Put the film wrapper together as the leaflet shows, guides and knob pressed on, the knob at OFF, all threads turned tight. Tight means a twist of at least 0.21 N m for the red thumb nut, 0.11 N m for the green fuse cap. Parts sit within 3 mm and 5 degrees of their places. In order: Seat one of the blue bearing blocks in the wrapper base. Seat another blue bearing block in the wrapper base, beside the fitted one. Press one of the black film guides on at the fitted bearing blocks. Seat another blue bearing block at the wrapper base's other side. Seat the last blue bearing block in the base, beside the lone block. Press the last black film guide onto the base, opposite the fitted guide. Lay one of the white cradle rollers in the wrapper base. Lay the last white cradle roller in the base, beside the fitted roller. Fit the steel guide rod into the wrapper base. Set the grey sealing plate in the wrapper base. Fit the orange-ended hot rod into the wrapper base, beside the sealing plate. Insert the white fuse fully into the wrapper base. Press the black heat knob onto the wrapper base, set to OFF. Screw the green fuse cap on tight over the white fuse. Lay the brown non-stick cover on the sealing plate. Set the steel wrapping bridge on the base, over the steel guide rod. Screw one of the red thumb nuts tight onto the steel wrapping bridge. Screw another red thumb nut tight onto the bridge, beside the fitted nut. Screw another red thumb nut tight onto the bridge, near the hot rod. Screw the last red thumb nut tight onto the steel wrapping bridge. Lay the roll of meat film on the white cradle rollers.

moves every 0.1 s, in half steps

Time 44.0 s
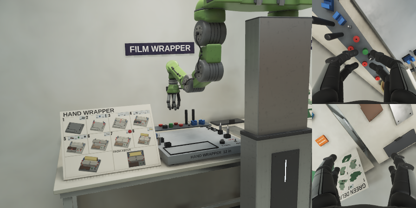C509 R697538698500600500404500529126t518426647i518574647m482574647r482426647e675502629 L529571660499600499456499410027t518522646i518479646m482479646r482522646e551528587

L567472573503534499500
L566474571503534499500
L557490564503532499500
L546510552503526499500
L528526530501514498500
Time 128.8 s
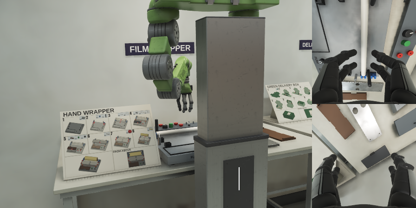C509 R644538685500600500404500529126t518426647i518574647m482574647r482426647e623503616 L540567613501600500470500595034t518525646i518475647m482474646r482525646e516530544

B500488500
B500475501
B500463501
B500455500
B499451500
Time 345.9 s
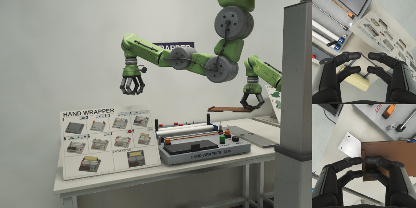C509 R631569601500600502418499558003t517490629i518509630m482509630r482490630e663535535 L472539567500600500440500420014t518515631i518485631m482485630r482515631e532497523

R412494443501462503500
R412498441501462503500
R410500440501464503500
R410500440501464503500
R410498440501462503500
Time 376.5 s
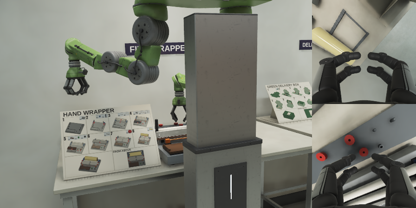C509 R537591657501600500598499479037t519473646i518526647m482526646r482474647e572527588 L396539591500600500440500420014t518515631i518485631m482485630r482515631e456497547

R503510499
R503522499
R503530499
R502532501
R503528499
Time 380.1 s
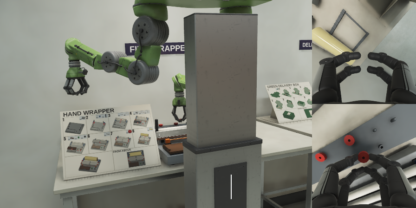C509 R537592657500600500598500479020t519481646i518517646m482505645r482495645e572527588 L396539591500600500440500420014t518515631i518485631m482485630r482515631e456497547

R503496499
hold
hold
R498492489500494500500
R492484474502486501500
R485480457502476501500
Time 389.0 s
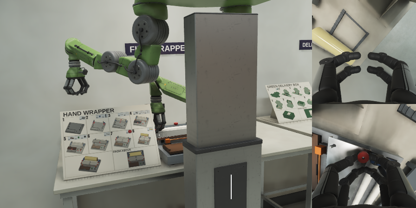C509 R500589589499600500438500578020t519481646i518517646m482505645r482496645e569545558 L396538591500600500440500420014t518515631i518485631m482485630r482515631e456497547

Rt500517493i500477489m500478487r500523487
Rt500506498i500492497m500492496r500508496
Rt500499500i500501500m500501500r500499500
Rt500499500i500501500m500501500r500499500
Rt500498500i500502500m500501500r500498500
Rt500498500i500502500m500502500r500498500
Rt500495500i500506500m500507500r500493500
Rt500489500i500509500m500517500r500483500
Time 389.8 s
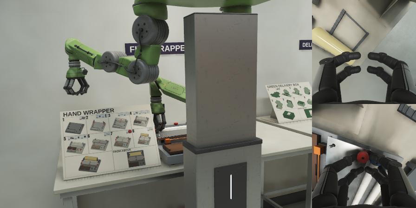C509 R500589589499600500438499578028t519476646i518520646m482509646r482492646e569545558 L396539591500600500440500420014t518515631i518485631m482485630r482515631e456497547

Rt500492500i500507500m500517500r500482500
Rt500497501i500504501m500514501r500485501
R503498499500496500500t500502501
R500498500500478500500t500504500
R497496503500454500500m500501500
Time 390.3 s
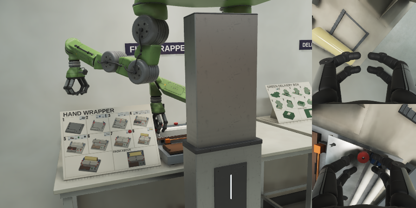C509 R500589589499600500435500576041t519470647i518527647m482527647r482473647e569545558 L396539591500600500440500420014t518515631i518485631m482485630r482515631e456497547

R494496506500426500500
R490496505500404500500
R487496502500394500500
R487494502500392500500
R486496497500392500500e486478504
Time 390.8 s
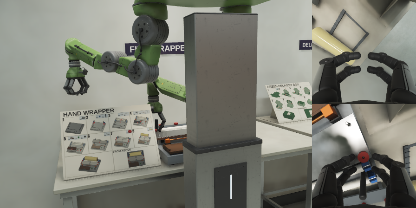C509 R496588590500600499400500499039t519472646i518527647m482527647r482473647e565542560 L396539591500600500440500420014t518515631i518485631m482485630r482515631e456497547

R487498494500390500500
R488498492500390500500
R489498490500392500500
R492498487500392500500
R495500484500392500500
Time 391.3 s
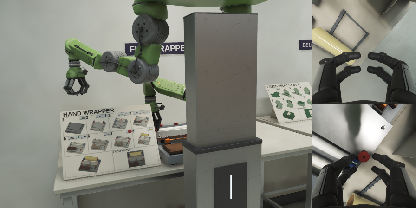C509 R493588588501600499448500415039t519472646i518527647m482527647r482473647e563537560 L396539591500600500440500420014t518515631i518485631m482485630r482515631e456497547

R498498482500392500500
R500498481500392500500
R504498482500392500500
R508498484500392500500
R511500485500390500500
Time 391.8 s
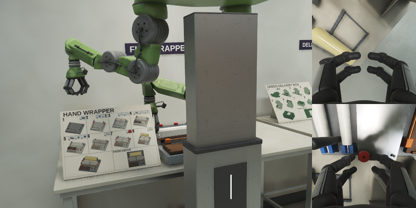C509 R492588584501600500543500410039t519472646i518527647m482527647r482473647e564535558 L396539591500600500440500420014t518515631i518485631m482485630r482515631e456497547

R513500486500390500500
R515498488500392500500
R516498491498392499500
R518500496498392499500
R520500498500392500500e516484495
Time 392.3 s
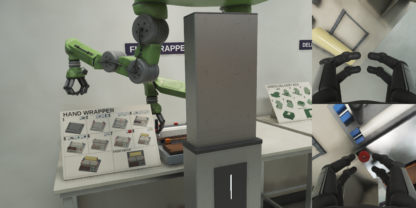C509 R496588581501600500599499488039t519472646i518527647m482527647r482473647e568533556 L396539591500600500440500420014t518515631i518485631m482485630r482515631e456497547

R519498500500392500500
R518498504500392500500
R516500508500392500500
R516500510500392500500
R513498513500390500500
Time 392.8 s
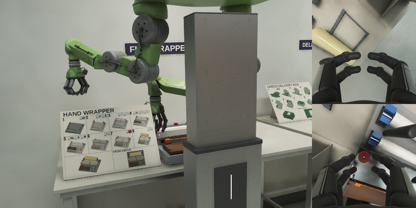C509 R500588583500600501564500577039t519472646i518527647m482527647r482473647e572529555 L396539591500600500440500420014t518515631i518485631m482485630r482515631e456497547

R511498512500394500500
R507498511500414500500
R506500508500438500500
R503500503500466500500
R502498501
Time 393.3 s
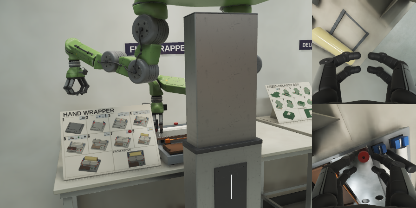C509 R501588586500600500501500600039t519472646i518527647m482527647r482473647e573527556 L396539591500600500440500420014t518515631i518485631m482485630r482515631e456497547

hold
hold
Rt500502500i500497500m500497500r500503500
Rt500508500i500491500m500491500r500509500
Rt500512500i500487500m500488500r500512500
Rt500512500i500488500m500488500r500512500
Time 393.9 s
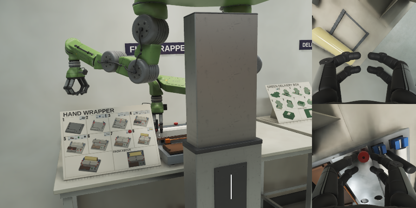C509 R501588586500600500501500600026t519479647i518521647m482521647r482479647e573527556 L396539591500600500440500420014t518515631i518485631m482485630r482515631e456497547

Rt500503499i500495498m500495498r500505498
Rt500509496i500484493m500487494r500513494
Rt500518491i500473486m500478488r500522488
Rt500521489i500469483m500475486r500525486
R503498499500504500500t500523490i500467484m500480490r500520490
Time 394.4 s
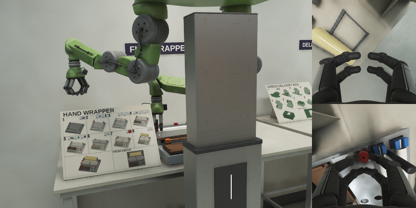C509 R501588586500600500501500600020t519482646i518517646m482505641r482495641e573527556 L396539591500600500440500420014t518515631i518485631m482485630r482515631e456497547

R501498496502522501500m500482491
R501496492502546501500i500468484r500518491
R498496487499574502500t500523490m500482490
R494498485499596502500
R493498485500606500500
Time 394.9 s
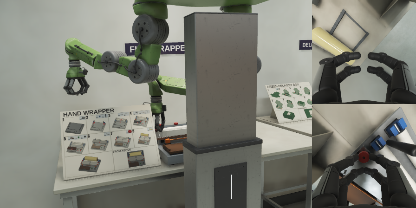C509 R500588584500600500541500591020t519482646i518518646m482505642r482495642e572529555 L396538591500600500440500420014t518515631i518485631m482485630r482515631e456497547

R490498486500608500500
R487498489502608501500
R486498493502610501500
R485498495499610502500
R485498499499608502500
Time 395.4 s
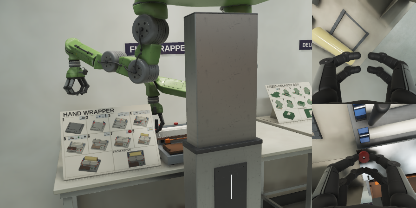C509 R497588581501600500600499505020t519482646i518518647m482505642r482495642e569532556 L396538591500600500440500420014t518515631i518485631m482485630r482515631e456497547

R484498503500608500500
R485498506502608501500
R487498508502608501500
R490498511501608503500
R492498512499608502500
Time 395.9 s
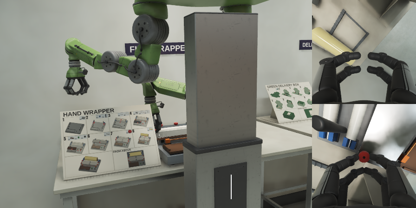C509 R493588583501600500558499419020t519483646i518518647m482505642r482495642e564535558 L396538591500600500440500420014t518515631i518485631m482485630r482515631e456497547

R495498515500610500500
R499498516500610500500
R501498515502608501500
R506498515502608501500
R507498515502610501500
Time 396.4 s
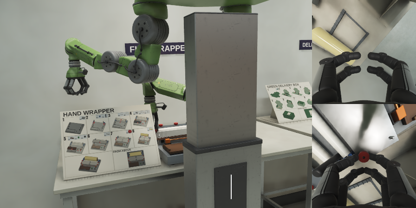C509 R492588587501600499463500407020t519482646i518518647m482505642r482495642e563538559 L396539591500600500440500420014t518515631i518485631m482485630r482515631e456497547

R511498512500608500500
R513498511500608500500
R516498510502610501500
R517498506502610501500
R518498502499608502500
